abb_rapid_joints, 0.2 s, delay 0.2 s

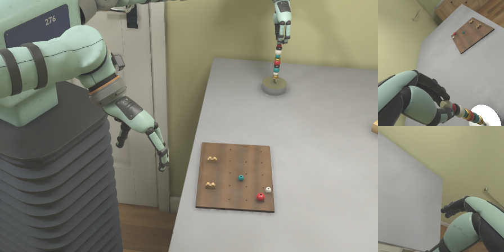R joints 100 67 -79 118 -135 90 -129, 482 -144 309, 0 0 -100, 100 0 0, 81, tips 13 -10 103, 18 89 104, 3 90 105. L joints 26 76 2 45 136 -109 -43, 403 642 182, 1 0 -100, -73 69 0, 11, tips 13 -27 104, 20 -51 105, 5 -51 104. Torso joints 317. Base. Camera 924 -671 875, -44 67 -60, 84 55 0
T_ROB_R: MoveAbsJ [100.2,66.5,-79.4,117.8,-135.2,89.8,-128.9], vmax, fine, tool0;
T_ROB_R: g_MoveTo 80.6;
T_ROB_R: Set_thumb [12.6,-10.3,103.3];
T_ROB_R: Set_index [17.8,89.0,104.3];
T_ROB_R: Set_middle [3.4,89.6,105.3];
T_ROB_L: MoveAbsJ [25.6,75.8,2.0,44.7,136.1,-109.1,-43.0], vmax, fine, tool0;
T_ROB_L: g_MoveTo 10.9;
T_ROB_L: Set_thumb [12.9,-27.4,104.1];
T_ROB_L: Set_index [19.9,-51.0,104.9];
T_ROB_L: Set_middle [5.1,-50.8,104.5];
Set_torso [317.4];
Set_base [0.0,0.0,0.0];

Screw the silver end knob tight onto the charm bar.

T_ROB_R: MoveAbsJ [100.2,66.6,-79.4,117.9,-135.2,89.8,-128.9], vmax, fine, tool0;
T_ROB_L: MoveAbsJ [18.9,77.1,4.6,51.5,133.8,-100.6,-37.9], vmax, fine, tool0;
T_ROB_L: g_MoveTo 13.2;
T_ROB_L: Set_thumb [12.8,-25.6,104.2];
T_ROB_L: Set_index [20.1,-52.4,104.8];
T_ROB_L: Set_middle [5.1,-52.3,104.5];
